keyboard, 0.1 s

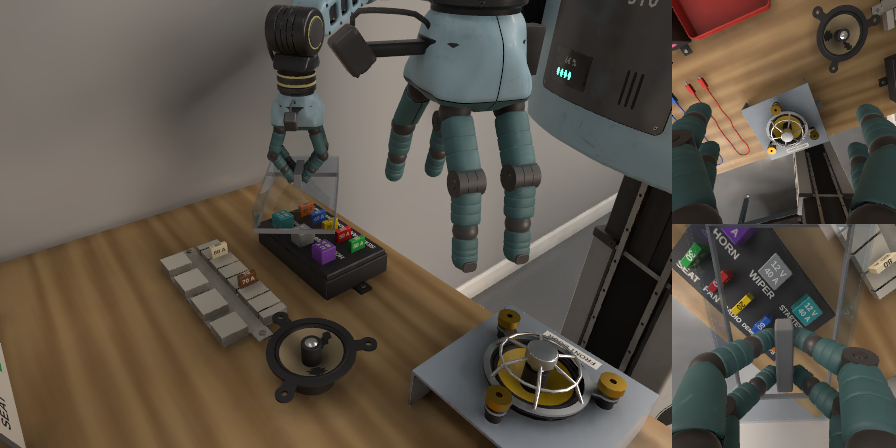R -60 340 729, -1 100 0, -100 -1 4, 6, tips 18 -11 130, 19 11 131, -19 12 131, -19 -11 131. L 86 172 317, 0 100 0, -24 0 97, 112, tips 19 66 131, 19 -66 131, -19 -66 131, -19 66 131. Base. Camera 1328, 0 52 85, 100 -1 0

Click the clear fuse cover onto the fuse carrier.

R> d4 s5 q4 x6
